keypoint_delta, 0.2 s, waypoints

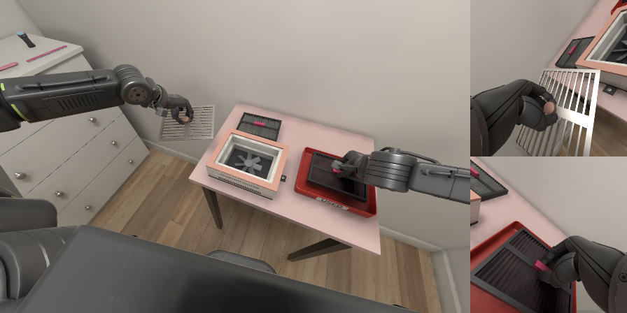R 328 459 265, -1 100 3, 44 -3 90, 8, tips 13 28 104, 20 48 106, 5 49 105, -9 36 47, -18 35 42. L -175 409 438, 0 100 0, -62 0 -79, 10, tips 14 -31 103, 23 -55 105, 4 -51 105, -8 -36 47, -18 -35 43. Base. Camera 1325, 0 82 57, 100 0 0

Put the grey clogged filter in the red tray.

R502526501501500508494500494t501509497i499493498m500496498r499501500l501499501 L499500499508499510496499494t500496499i498505499m501501499r500500500l500500500 B500500500
